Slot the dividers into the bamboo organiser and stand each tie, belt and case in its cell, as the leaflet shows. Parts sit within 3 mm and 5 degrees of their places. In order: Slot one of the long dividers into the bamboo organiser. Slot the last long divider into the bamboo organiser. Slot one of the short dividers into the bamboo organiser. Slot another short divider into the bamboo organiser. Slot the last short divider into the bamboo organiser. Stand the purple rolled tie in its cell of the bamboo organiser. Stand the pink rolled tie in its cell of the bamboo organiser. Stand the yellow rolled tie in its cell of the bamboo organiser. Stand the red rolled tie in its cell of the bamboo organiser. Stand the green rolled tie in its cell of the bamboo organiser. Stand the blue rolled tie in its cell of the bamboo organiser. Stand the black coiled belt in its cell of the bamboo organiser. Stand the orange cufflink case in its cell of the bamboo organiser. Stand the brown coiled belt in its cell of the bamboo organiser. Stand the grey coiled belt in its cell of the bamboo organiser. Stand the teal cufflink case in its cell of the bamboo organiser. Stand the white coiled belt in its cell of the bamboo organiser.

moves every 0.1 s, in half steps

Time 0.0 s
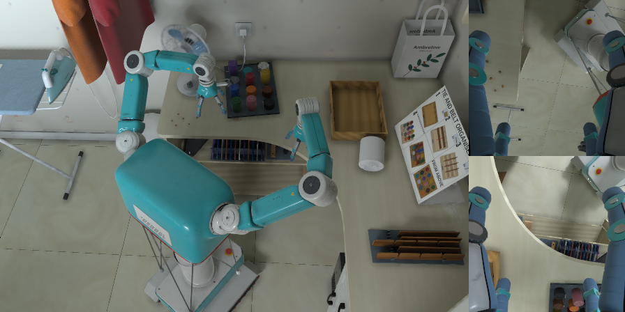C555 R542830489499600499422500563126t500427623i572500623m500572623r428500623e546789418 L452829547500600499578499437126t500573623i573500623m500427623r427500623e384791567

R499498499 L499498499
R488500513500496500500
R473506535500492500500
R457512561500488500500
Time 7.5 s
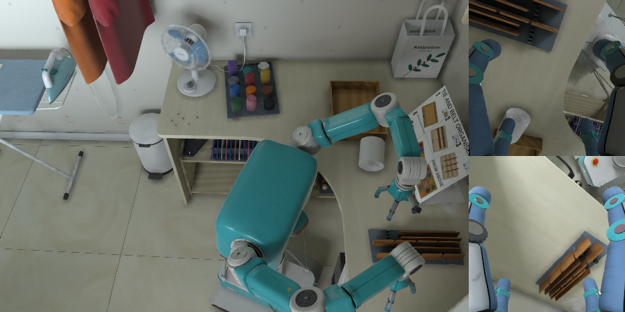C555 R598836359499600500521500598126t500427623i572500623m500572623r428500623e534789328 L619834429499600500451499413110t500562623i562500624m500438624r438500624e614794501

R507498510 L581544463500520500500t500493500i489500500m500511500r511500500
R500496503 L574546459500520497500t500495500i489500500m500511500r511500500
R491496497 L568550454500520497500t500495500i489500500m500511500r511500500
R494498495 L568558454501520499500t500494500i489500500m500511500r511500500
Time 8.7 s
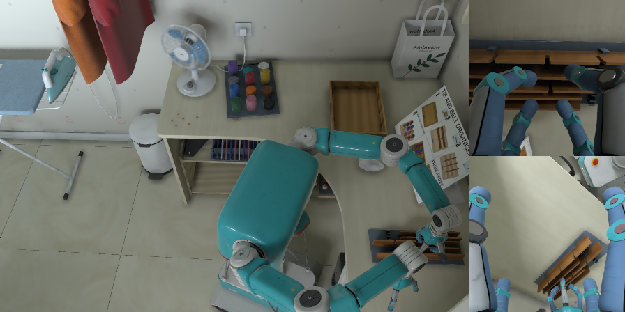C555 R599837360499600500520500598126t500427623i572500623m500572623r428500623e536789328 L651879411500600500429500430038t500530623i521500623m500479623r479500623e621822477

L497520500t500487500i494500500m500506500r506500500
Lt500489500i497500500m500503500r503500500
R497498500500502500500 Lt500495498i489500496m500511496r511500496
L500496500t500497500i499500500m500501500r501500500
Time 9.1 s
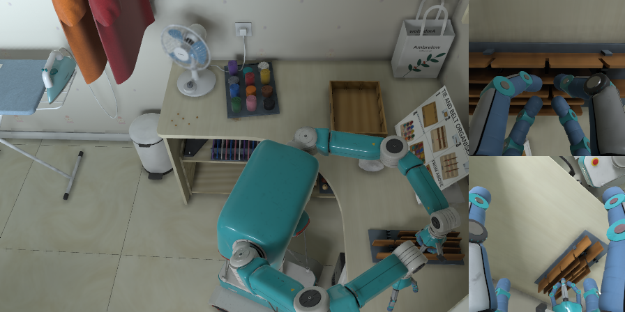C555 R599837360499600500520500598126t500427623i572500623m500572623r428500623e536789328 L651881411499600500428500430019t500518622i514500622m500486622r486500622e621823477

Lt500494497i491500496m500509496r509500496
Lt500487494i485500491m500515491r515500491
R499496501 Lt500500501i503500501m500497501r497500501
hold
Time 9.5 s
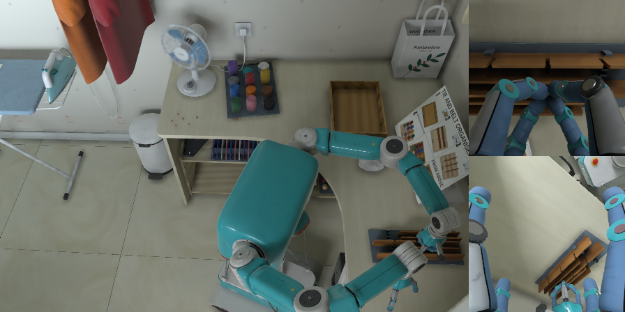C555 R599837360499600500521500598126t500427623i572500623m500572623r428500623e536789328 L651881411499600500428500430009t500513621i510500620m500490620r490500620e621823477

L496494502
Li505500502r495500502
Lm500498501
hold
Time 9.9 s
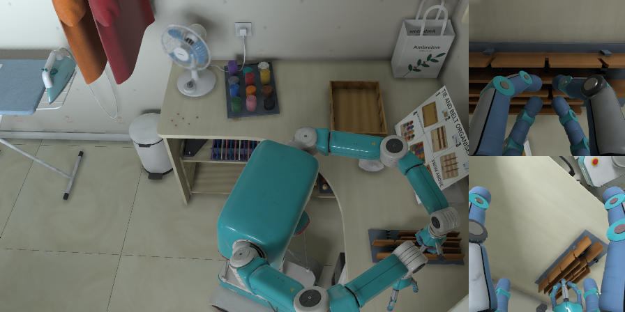C555 R599837360499600500521500598126t500427623i572500623m500572623r428500623e536789328 L651880411499600500428500430019t500517623i516500623m500484623r484500623e621823477

hold
L498516496
L498536490
L498546493
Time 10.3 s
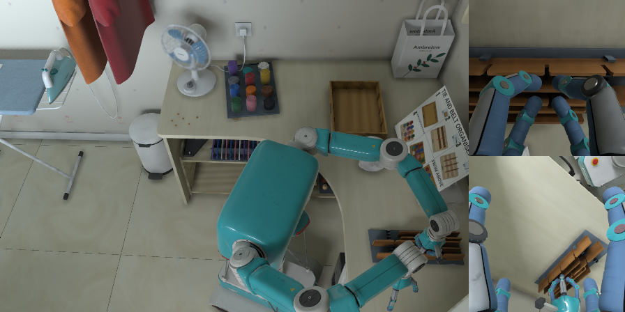C555 R599837360499600500521500598126t500427623i572500623m500572623r428500623e536789328 L651886409499600500428500430020t500517623i517500623m500484623r483500623e621825476

L500544497
L500540500
L499534501
L497520500
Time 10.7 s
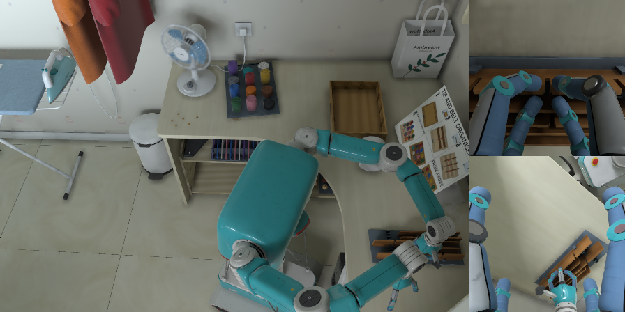C555 R599837360499600500521500598126t500427623i572500623m500572623r428500623e536789328 L651894409500600500428500430020t500517623i517500623m500484623r483500623e621830475

L497512500
L499506499
L499506499
hold
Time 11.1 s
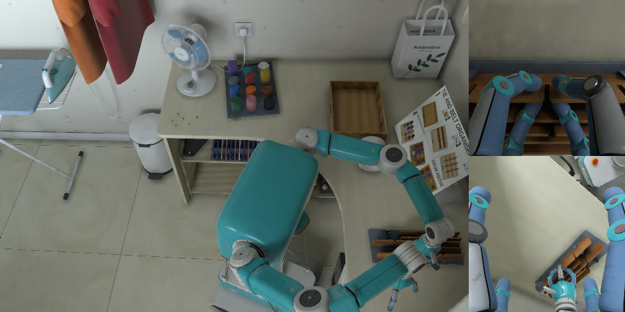C555 R599837360499600500521500598126t500427623i572500623m500572623r428500623e536789328 L651896409499600500428500430020t500517623i517500623m500484623r483500623e621832474

hold
hold
Lt500495500i496500500m500505500r504500500
hold
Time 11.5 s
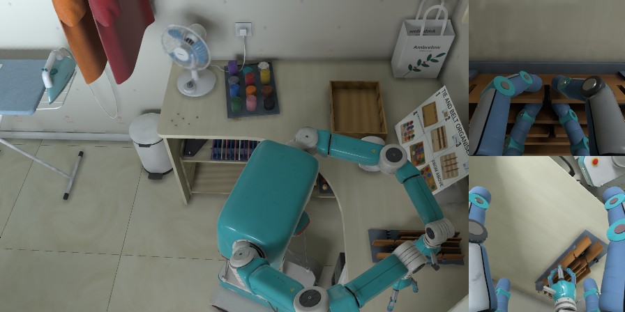C555 R599837360499600500521500598126t500427623i572500623m500572623r428500623e536789328 L651896409500600500428500430016t500514623i515500623m500485623r485500623e621832474

Lt500495500i495500500m500505500r505500500
Lt500495500i495500500m500505500r505500500
Lt500495500i495500500m500505500r505500500
Lt500500499i495500500m500501500r501500500
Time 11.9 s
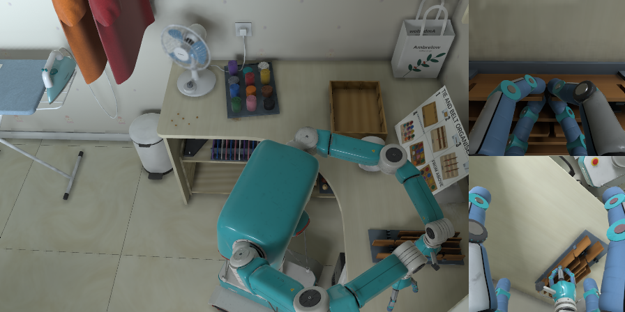C555 R599837360499600500521500598126t500427623i572500623m500572623r428500623e536789328 L651896409500600500428500430008t500510624i511500624m500489624r488500624e621832474

Lt500491494i487500492m500514491r513500492
Lt500482487i475500481m500527480r526500481
Lt500476483i468500472m500534471r533500472
Li470500474m500532473r531500474
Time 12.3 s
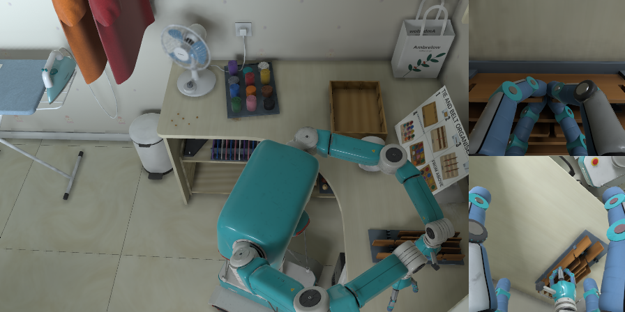C555 R599837360499600500521500598126t500427623i572500623m500572623r428500623e536789328 L651896409500600500428500430004t500508622i508500622m500491623r490500622e621832474

L499484499
L499462499t500479485
L499444499
L497438500
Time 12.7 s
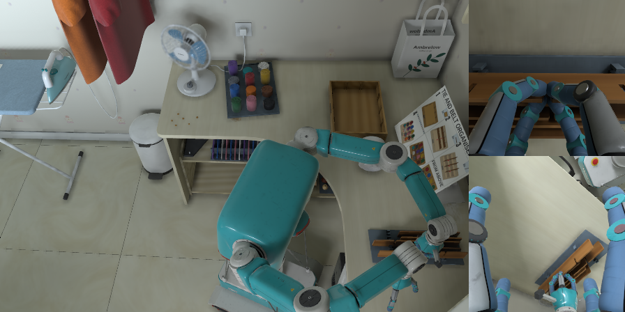C555 R599837360499600500521500598126t500427623i572500623m500572623r428500623e536789328 L651889409500600500428500430004t500508622i508500622m500491623r491500622e621829474

L497428506
L496412513500498500500
L497402530501494499500
L495406553501488499500
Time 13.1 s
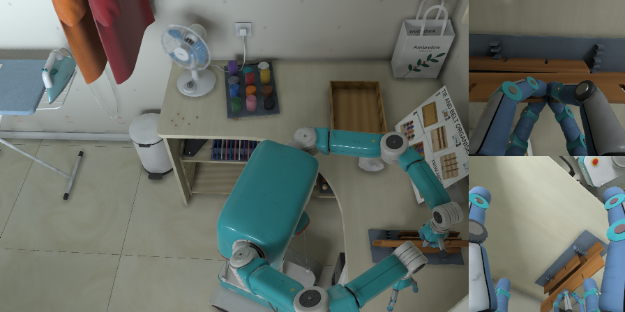C555 R599837360499600500521500598126t500427623i572500623m500572623r428500623e536789328 L651870413500600500430500428004t500508622i508500622m500491623r491500622e621820478

L491420577500482500500
L489440594499478501500
L488462604500476500500e499468606
L487478611500474500500
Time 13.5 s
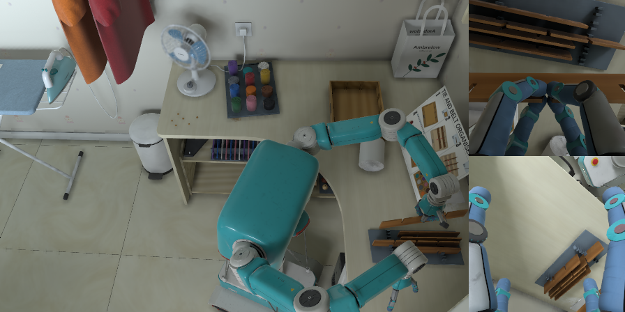C555 R599837360499600500521500598126t500427623i572500623m500572623r428500623e536789328 L649860433500600500443500418004t500508622i508500622m500491623r491500622e622811498

L486490612500474500500
L487498611501474501500
L488502612501474501500m499532472
L488502612500474500500
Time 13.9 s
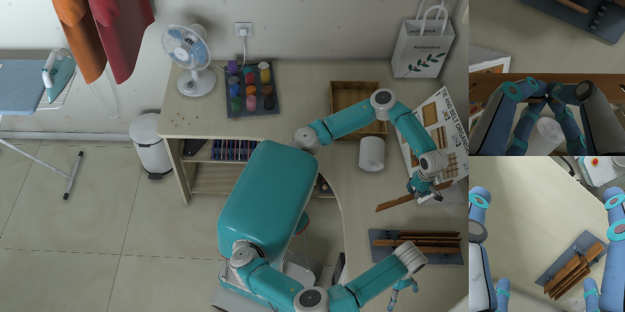C555 R599837360499600500521500598126t500427623i572500623m500572623r428500623e536789328 L646860457500600500460500408004t500508622i508500622m500491623r491500622e618809521

L487500611500474500500
L487502611500474500500
L487502611501474501500e447500590
L488502612501474501500e442500583
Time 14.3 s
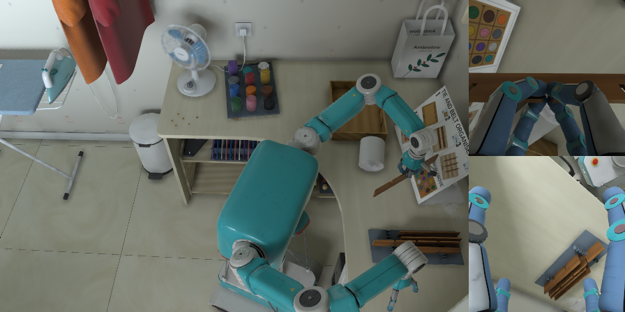C555 R599836360499600500521500598126t500427623i572500623m500572623r428500623e536789328 L644861481500600500479500402004t500508622i508500622m500491623r491500622e608810542

L488502612500474500500e436500577
L488502612500474500500
L487500611500474500500
L487502611501474501500
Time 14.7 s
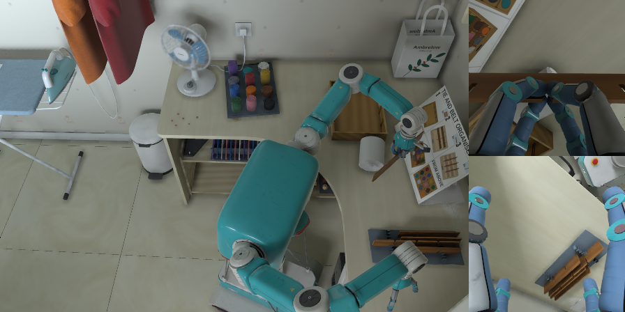C555 R599837360499600500521500598126t500427623i572500623m500572623r428500623e536789328 L641862505500600500498500400004t500508622i508500622m500491623r491500622e593810557

L488502612501474501500
L488502612500474500500
L488502612500474500500
L487502611500474500500t500480486i470499474m499533472r531499474
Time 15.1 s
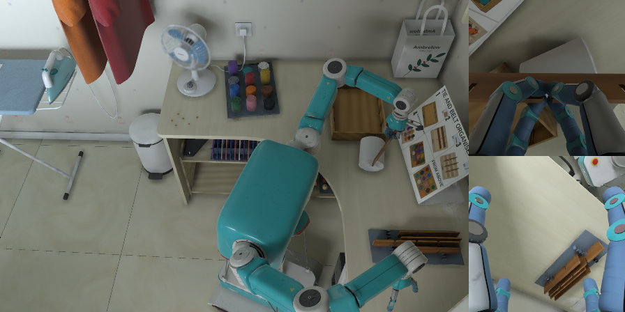C555 R599836360499600500521500598126t500427623i572500623m500572623r428500623e536789328 L639863530500600500518500402004t500508622i508500622m500491623r491500622e578812567

L490502611500474500500
L490502611501474499500
L488502612503474500500e455504516
L488502612501474501500e462510514
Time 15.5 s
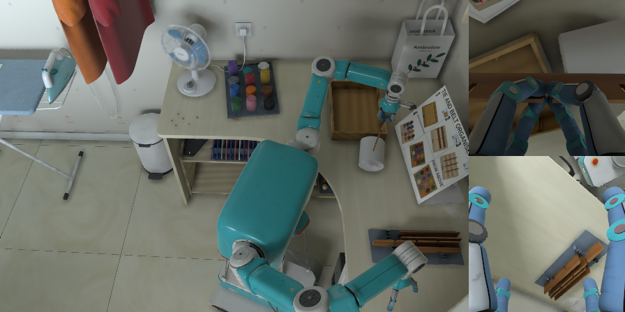C555 R599836360499600500521500598126t500427623i572500623m500572623r428500623e536789328 L636864554500600500537500407004t500508622i508500622m500491623r491500622e567812571

L490502611500474500500e469506510
L488502612500474500500
L487502611500474500500
L488504612501474499500i470499473m499533471r531499473
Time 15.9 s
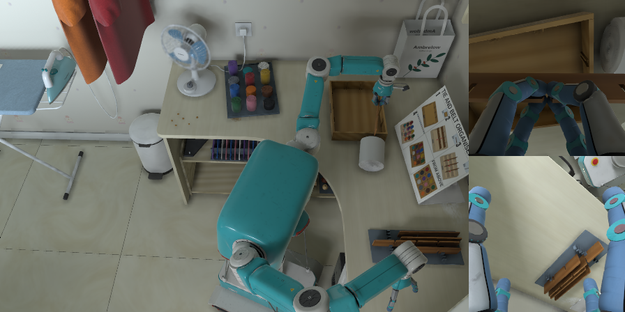C555 R599837360499600500521500598126t500427623i572500623m500572623r428500623e536789328 L634865578500600499554499416004t500508622i508500622m500491623r491500622e561813573

L491518606501476499500i470499473m499533471r531499473
L491538595500478500500i470499473m499533471r531499473
L491548571501484501500i470499474m499533472r531499474
L496548540501490501500i470499474m499533472r531499474
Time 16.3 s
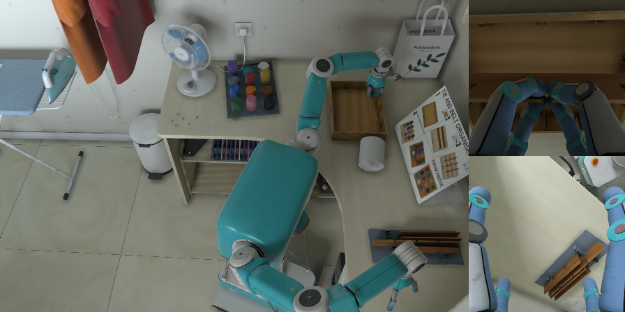C555 R599836360499600500521500598126t500427623i572500623m500572623r428500623e536789328 L632874596500600500565500424004t500508622i508500622m500491623r491500622e563813572

L498534514i470499474m499533472r531499474
Li469499473m499533471r531499473
L497502500i469499473m499533471r531499473
Li469499473m499533472r531499474
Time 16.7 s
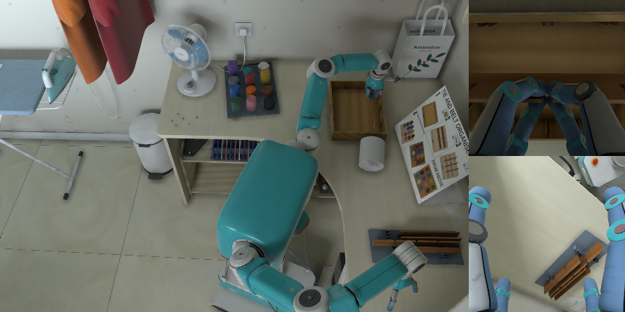C555 R599836360499600500521500598126t500427623i572500623m500572623r428500623e536789328 L632877597500600500566500425004t500508622i508500622m500491623r491500622e564813572

Lt499480487i469499473m499533472r531499474
L500496500i469499473m499533472r531499474
L497496500i469499473m499533472r531499474e494508503
L476500499i469499473m499533471r531499473
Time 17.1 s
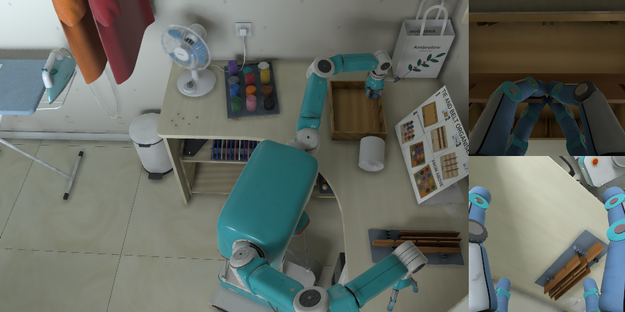C555 R599837360499600500521500598126t500427623i572500623m500572623r428500623e536789328 L631877596500600500566500425004t500508622i508500622m500491623r491500622e564814572

L452504502501500499500i469499473m499533471r531499473
L429504505i469499473m499533471r531499473
L419504504t499480486i469499473m499533471r531499473
L421508503t499480486i469499473m499533471r531499473
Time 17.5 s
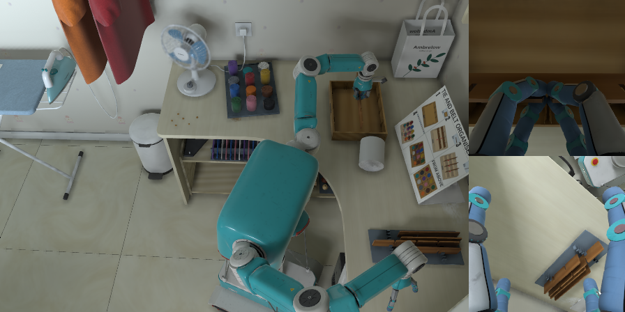C555 R599836360499600500521500598126t500427623i572500623m500572623r428500623e536789328 L616879597500600501566501425004t500508622i508500622m500491623r491500622e550813574

L432512502t499480486i469499473m498533471r531498474e436502501
L458518501t499480486i469498473m498533471r531498474
L483522501t499480486i469498473m498533471r531498474
L497522500t499480486i469498473m498533471r531498474
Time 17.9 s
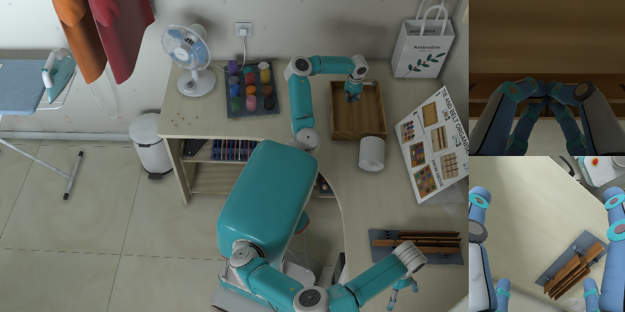C555 R599836360499600500521500598126t500427623i572500623m500572623r428500623e536789328 L609884597500600501566501425004t500508622i508500622m500491623r491500622e542813574

R500498500 L500520500t499480486i469498473m498533471r531498474
L500526500500498500500t499480486i469498473m498533471r531498474
L500534500t499480486i469498473m498533471r531498474
L500538500t499480486i469498473m498533471r531498474
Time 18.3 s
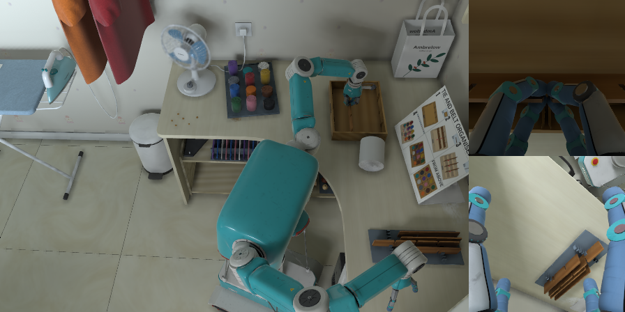C555 R599836360499600500521500598126t500427623i572500623m500572623r428500623e536789328 L609890597500600501567501426004t500508622i508500622m500491623r491500622e543814574

L501536499t499480486i469498473m498533471r531498474
L501528499t499480486i469498473m498533471r531498474
L501520499t499480486i469498473m498533471r531498474
L500510500t499480486i469498473m498533471r531498474
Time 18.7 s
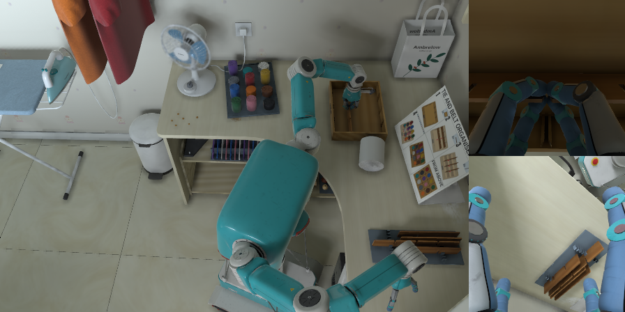C555 R599836360499600500521500598126t500427623i572500623m500572623r428500623e536789328 L609896597500600501567501425004t500508622i508500622m500491623r491500622e546815575

Lt499480486i469498473m498533471r531498474
Lt499480486i469498473m498533471r531498474
Lt499480486i469498473m498533471r531498474
Lt499485490i475498481m498527480r525498482
Lt500495497i491499495m499510495r509499495
Lt500501500i501500500m500499500r499500500
Lt500502500i502500500m500498500r498500500
Lt500503500i503500500m500497500r497500500
Lt500504500i504500500m500496500r496500500
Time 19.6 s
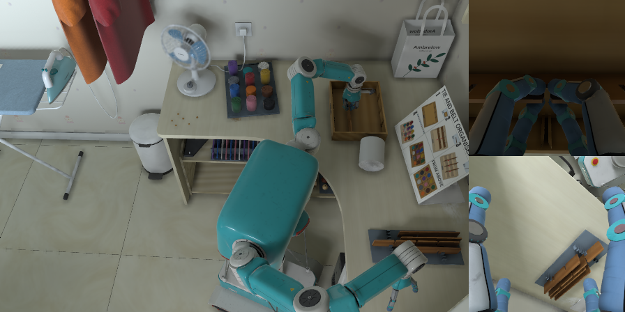C555 R599837360499600500521500598126t500427623i572500623m500572623r428500623e536789328 L609896597500600501567501425011t500511622i511500622m500487623r487500623e546815575

Lt500506500i506500500m500495500r495500500
Lr495500500
Li503500501r498500501
Lm500499500
L500494500t500500501
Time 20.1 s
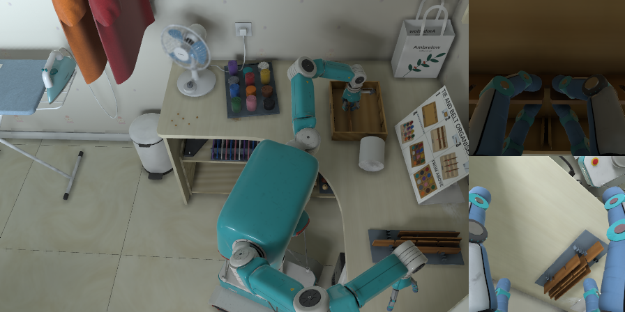C555 R599836360499600500521500598126t500427623i572500623m500572623r428500623e536789328 L609896597500600501567501425020t500517622i517500623m500483623r483500623e546815575

L500472500
L500444497
L502420480500494500500
L508410459500488500500
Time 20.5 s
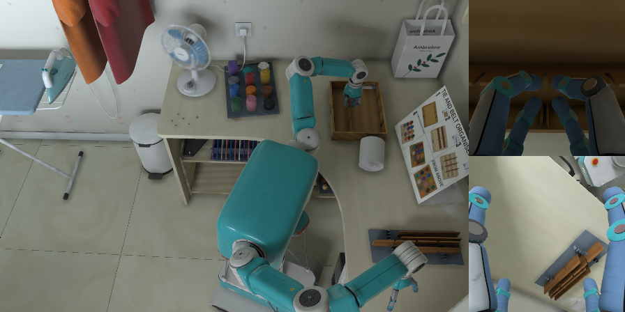C555 R599836360499600500521500598126t500427623i572500623m500572623r428500623e536789328 L610886596500600501568501427020t500517623i517500623m500483623r483500623e543812574

L515424432500482500500e488486495
L520448412500476500500e497492497
L523470399500472500500e510492498
L523486393500472500500e521492498
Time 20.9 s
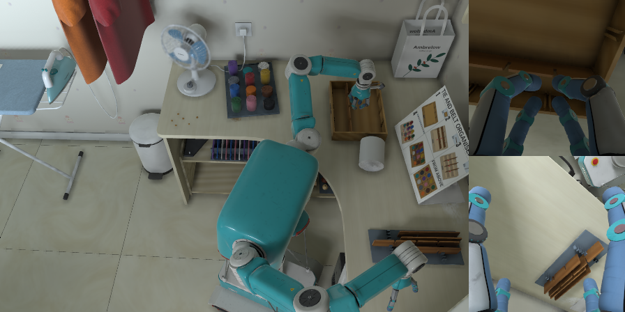C555 R599836360499600500521500598126t500427623i572500623m500572623r428500623e536789328 L614874578500600501579501439020t500516623i517500623m500483623r483500623e542809573

L523494390500470500500e531494499
L524498392499470499500e540496499
L524500392497470500500e548498498
L523500390499470501500e558502497
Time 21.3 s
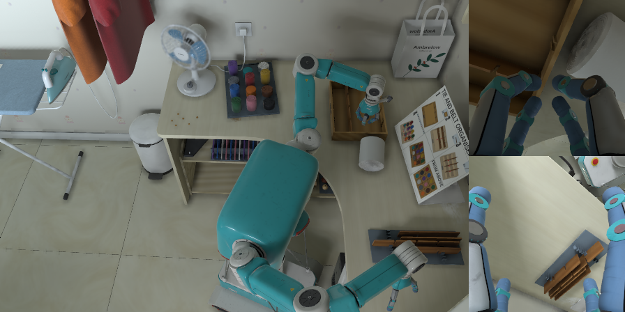C555 R599837360499600500521500598126t500427623i572500623m500572623r428500623e536789328 L619874554500600501590501457020t500516623i517500623m500483623r483500623e550809573

L523498390500470500500
L523498393499470499500
L523498393499468499500
L524498392499468499500
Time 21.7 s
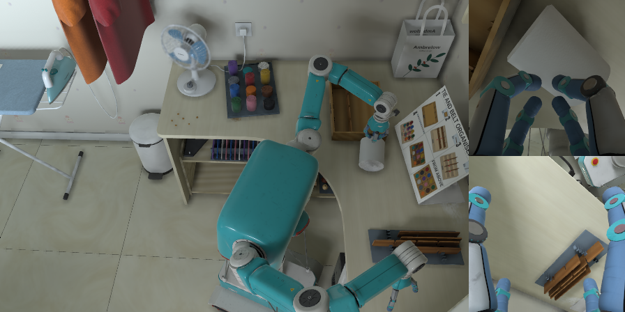C555 R599836360499600500521500598126t500427623i572500623m500572623r428500623e536789328 L625874531500600501597500478020t500516623i517500623m500483623r483500623e565809571

L524498392500470500500
L524498392500470500500
L524498392499470499500
L524498392499470499500
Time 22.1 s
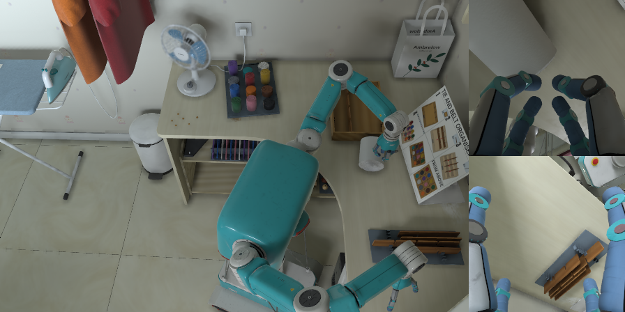C555 R599837360499600500521500598126t500427623i572500623m500572623r428500623e536789328 L630874507500600500600500499020t500516623i517500623m500483623r483500623e586813563

L524498392499470499500e591514437
L524498392499470499500e585510429
L524498392500470500500e581512422
L525500394500470500500e573510415
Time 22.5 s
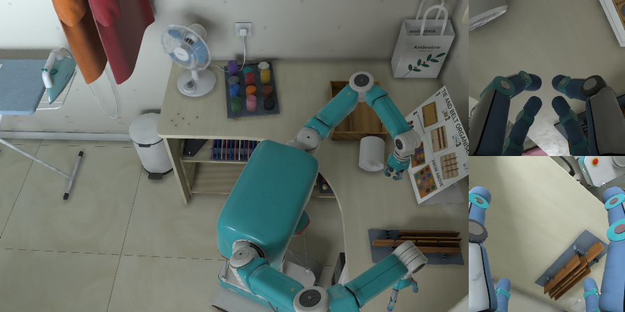C555 R599837360499600500521500598126t500427623i572500623m500572623r428500623e536789328 L636874483499600500598501521020t500516623i517500623m500483623r483500623e605816549

L526498393499470499500
L524498392499470499500
L523498390499470499500
L524498392500470497500
